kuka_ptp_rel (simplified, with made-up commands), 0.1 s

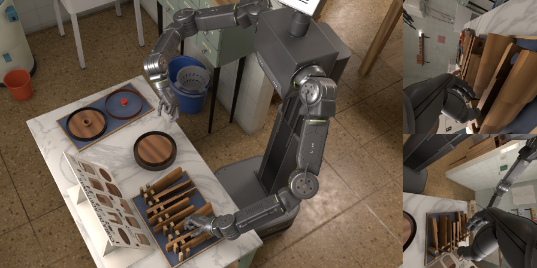R joints 62 36 -65 94 98 -68 -97, 514 -44 330, 43 29 -85, -68 73 -9, 38, tips 13 14 105, 20 64 105, 5 65 105, -8 34 55, -18 33 50. L joints 25 45 -42 60 116 -37 -128, 552 329 94, 56 4 -82, -17 98 -7, 21, tips 13 -22 105, 20 -56 105, 5 -56 105, -8 -34 55, -18 -32 50. Torso joints 922. Base. Camera 836 906 1637, -26 -52 -82, -92 38 6

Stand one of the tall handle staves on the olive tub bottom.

R: GRIP(37.9)
L: PTP_REL {A1 0.22, A2 -0.38, A3 -0.01, A4 -0.80, A5 -0.09, A6 -0.44, A7 -0.49}
L: GRIP(21.0)
